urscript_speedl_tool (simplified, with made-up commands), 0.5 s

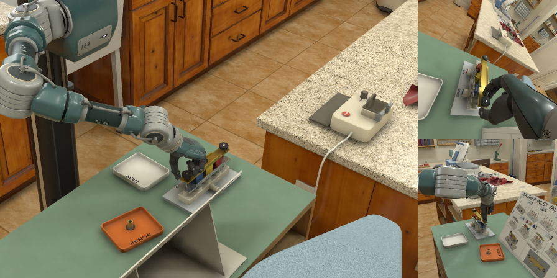R -3 1081 1310, -1 100 0, 85 1 53, 30, tips 15 24 125, 24 69 126, 6 69 125, -10 41 66, -22 39 59. Base. Camera 2045, 3 59 80, 100 -5 0

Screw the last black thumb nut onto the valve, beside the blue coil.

speedl(in_tool([-0.003, -0.001, 0.001, 0.00, 0.00, -1.86]), a=5)
rq_move(176)
set_thumb([0.000, 0.000, 0.000])
set_index([0.000, 0.000, 0.000])
set_middle([0.000, 0.000, 0.000])
set_ring([0.000, 0.000, 0.000])
set_little([0.000, 0.000, 0.000])
set_base([0.000, 0.000, 0.000])
